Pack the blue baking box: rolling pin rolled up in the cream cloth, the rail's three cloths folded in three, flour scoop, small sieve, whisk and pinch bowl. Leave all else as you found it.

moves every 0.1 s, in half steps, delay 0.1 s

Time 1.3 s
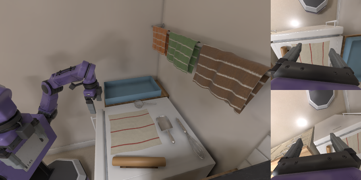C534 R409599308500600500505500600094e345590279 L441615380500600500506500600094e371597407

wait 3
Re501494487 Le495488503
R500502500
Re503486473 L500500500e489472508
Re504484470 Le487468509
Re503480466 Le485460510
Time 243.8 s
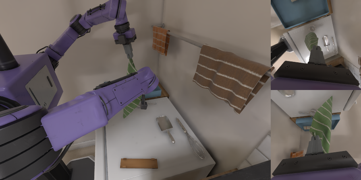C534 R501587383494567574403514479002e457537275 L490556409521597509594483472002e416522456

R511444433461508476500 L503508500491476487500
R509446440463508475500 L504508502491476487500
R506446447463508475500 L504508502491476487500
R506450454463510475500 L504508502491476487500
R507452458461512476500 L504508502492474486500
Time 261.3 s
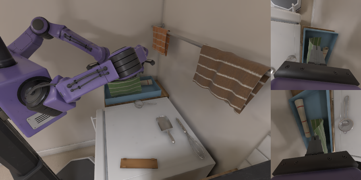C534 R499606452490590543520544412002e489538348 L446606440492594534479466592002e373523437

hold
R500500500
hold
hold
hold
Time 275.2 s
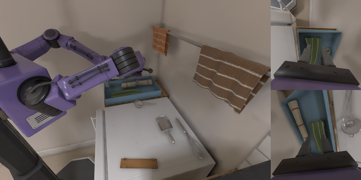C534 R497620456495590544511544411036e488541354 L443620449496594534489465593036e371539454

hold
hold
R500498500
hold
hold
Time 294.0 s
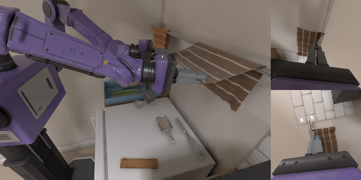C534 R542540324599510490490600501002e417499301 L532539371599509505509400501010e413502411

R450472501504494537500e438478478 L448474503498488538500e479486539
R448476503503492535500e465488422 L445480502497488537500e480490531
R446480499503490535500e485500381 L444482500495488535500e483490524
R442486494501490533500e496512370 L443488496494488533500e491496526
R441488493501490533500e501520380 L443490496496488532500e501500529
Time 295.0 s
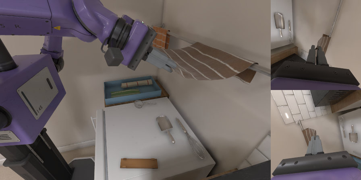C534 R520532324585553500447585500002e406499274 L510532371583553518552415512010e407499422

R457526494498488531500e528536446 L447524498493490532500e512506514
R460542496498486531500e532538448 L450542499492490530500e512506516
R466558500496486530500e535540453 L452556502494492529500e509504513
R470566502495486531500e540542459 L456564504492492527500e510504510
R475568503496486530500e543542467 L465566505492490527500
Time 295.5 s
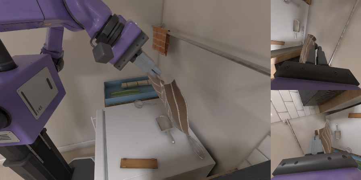C534 R511537324572570507431572494002e411506263 L499537371569570520567428520010e408499425

R483562504495482528500e541536478 L475562506491490529500
R495558506495478523500e537532486 L484558509490488527500
R505554511493474522500e538526495 L493552510491488526500
R513550515494472519500 L494550512490488524500
R521548519494472519500 L495548511490488524500
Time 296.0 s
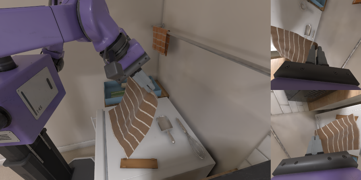C534 R508549325557581513421558481002e419513259 L494549372553582519577443529010e411501426

R528546522496472518500 L497546510490488524500
R536546523496472518500 L501546512490486524500
R541544523494474516500 L505542511491488521500
R533532519495480511500 L506532508494492516500
R520518511 L503516505
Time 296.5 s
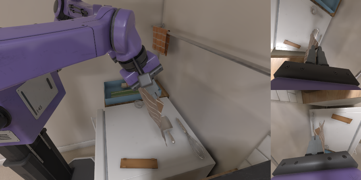C534 R514559329542589519419547464002e429517263 L494559374537591518582459539010e417504426

hold
L496498501500498500500
R497498500500500500500
hold
hold
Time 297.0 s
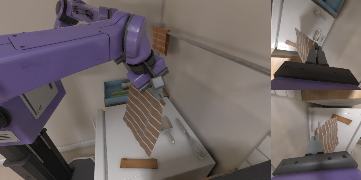C534 R516561331540590520420544460002e431518265 L494561374534593517583462542010e418505426

hold
hold
hold
hold
hold
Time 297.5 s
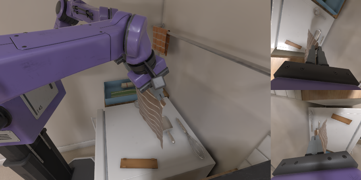C534 R516561331539590520420544460002e432518265 L495561375534593517583462542010e418505426

hold
hold
B500500503
B500500511
B499500522
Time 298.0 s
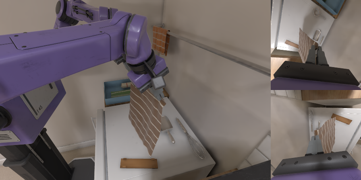C534 R517561331539590520420544460002e432518265 L495561375534593517583462542010e418505426

B499500533
R501500504 L499500506 B499500543
B499500553
R501500504 L499500506 B499500561
L498500504 B499500567
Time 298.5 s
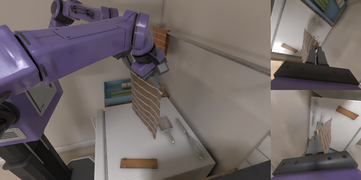C534 R518561351536590525426544449002e443518275 L491561392531593522576462552010e408505432

B499500572
B498500576
R498498501 B498500579
B498500581
B499500581
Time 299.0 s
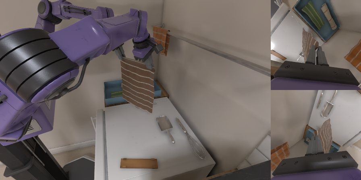C534 R514561393528590534442544431002e461518299 L476561425524593529559462571010e385505441

L498500501 B499500578
R500500500 B499500574
B498500569
B498500563
B499500556
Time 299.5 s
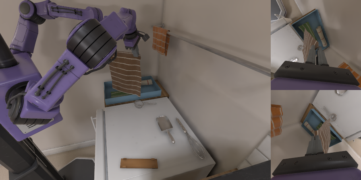C534 R497561434517590540464544418002e473518329 L452561454515593534537462585010e360505444

B499500547
R503500498 L502500499 B499500537
L503500498 B499500526
R504500495 B500500516
R505500494 L504498495
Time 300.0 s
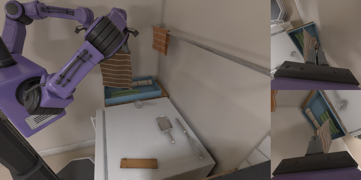C534 R482561455511590543478544413002e476518347 L434561467509593536523462590010e346505442

R504500495
hold
hold
hold
hold
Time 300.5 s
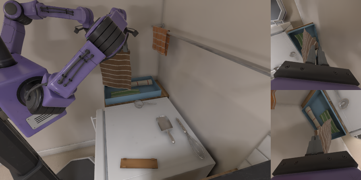C534 R481561455510590543479544413002e476518348 L434561467509593537522462590010e345505442

hold
hold
hold
R509500520500494500500 L509500506500494500500
R520500542500486500500 L515500511498486501500
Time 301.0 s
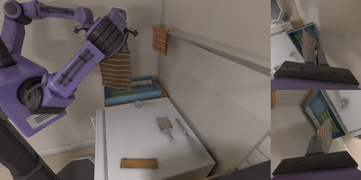C534 R481561455510590543479544413002e476518348 L434561467509593537522462590010e345505442

R527502559500480500500 L522502517497480500500
R531504564500478500500 L525504519497478500500
R529504562502478499500 L525506519497478500500
R526504558502478499500 L523504515498478501500
R523502553502478499500 L521504512500478500500
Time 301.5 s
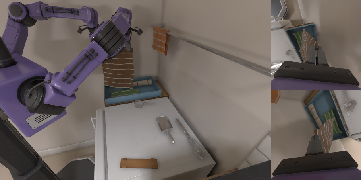C534 R486562465505590543489543411002e476522358 L438561470504593536511464593010e352507440

R523504550502478499500 L517504510499478498500
R521506547500478500500 L517506510499478498500
R520506545500478500500 L517508510497478500500
R514506541500478500500 L516508508498478501500
R514508537502478499500 L513508508498478501500
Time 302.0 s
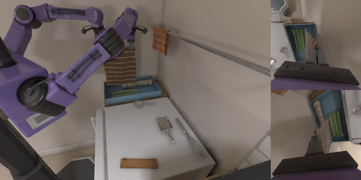C534 R490562475498590544503544410002e473528371 L442562472499594535496465594010e359510438

R510512532502480499500 L512512504498482501500
R510518527500484497500 L511518505500486500500
R508526526502488499500 L511526505500488500500
R507534524500490500500 L509534506500488500500
R505540521500490500500 L508540504500490500500
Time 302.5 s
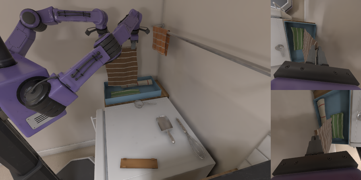C534 R493565481493590543515544411002e469535381 L444565473495594534485466593010e365514437

R504540517500490500500 L507540503500490500500
R503530510 L506530501
R502518506 L502516499500496500500
hold
hold
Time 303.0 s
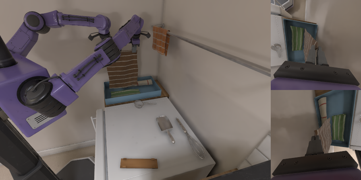C534 R493572485490590543519544412002e467540385 L446572474492594533480466592010e368516437

hold
hold
hold
hold
hold
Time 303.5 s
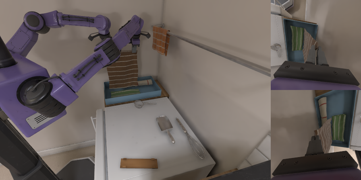C534 R493572485490590543519544412002e467540386 L446572474492594533479466592010e368516437

hold
hold
hold
hold
hold
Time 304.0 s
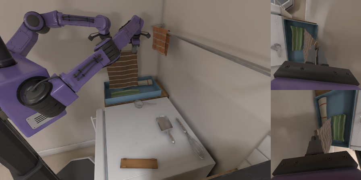C534 R493572485490590543519544412002e467540386 L446572474492594533479466592010e368516437

hold
hold
hold
hold
hold
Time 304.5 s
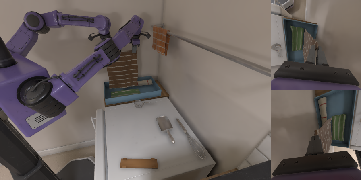C534 R493572485490590543519544412002e467540386 L446572474492594533479466592010e368516437

hold
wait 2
R502512499 L500512500
R503524498 L502526499
R504534495 L504534495e501508509
R506534491 L504536492
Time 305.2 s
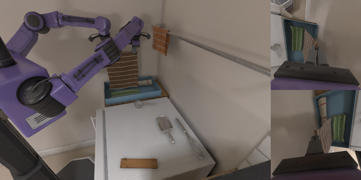C534 R494574485490590543519544412002e468540385 L446574474492594533479466592010e368517437

R507532483 L504532482
R506528471 L506528471
R509524457e547494442 L509526457
R511524446 L511524446
R515528438 L513530439
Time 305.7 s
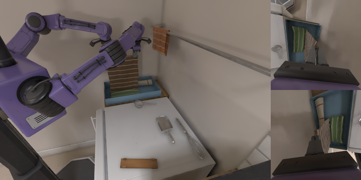C534 R495581480490590543519544412002e474540378 L447580469492594533479466592010e369517437

R515536438 L514536436
R515544435 L514544436e515510490
R514548436 L514550436e516516498
R514554436 L512554438e516524508
R512556438 L512558438e517526507
